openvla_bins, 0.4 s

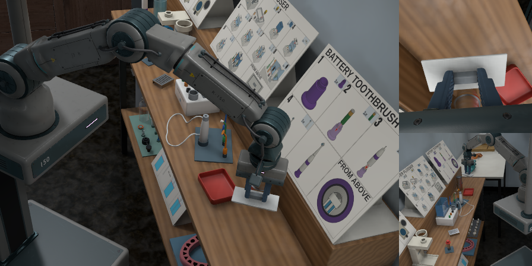R 138 149 1239, -6 72 69, -97 -21 14, 31. Base. Camera 1811, 8 -77 -63

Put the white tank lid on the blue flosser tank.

114 58 143 125 153 148 49 128 128 128
